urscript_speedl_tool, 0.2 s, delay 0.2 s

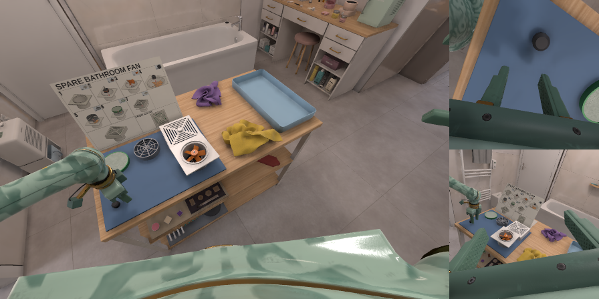R 291 121 202, -87 14 48, 38 -43 82, 110. L -358 578 211, -1 100 0, -73 0 68, 44. Base. Camera 635, 0 82 57, 100 0 0

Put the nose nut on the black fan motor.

speedl(in_tool([0.000, 0.000, 0.000, 0.00, 0.00, 0.00]), a=5) # right
rq_move(0) # right
speedl(in_tool([0.046, 0.015, 0.005, 0.00, 0.00, 0.00]), a=5) # left
rq_move(154) # left
set_base([0.000, 0.000, 0.00])
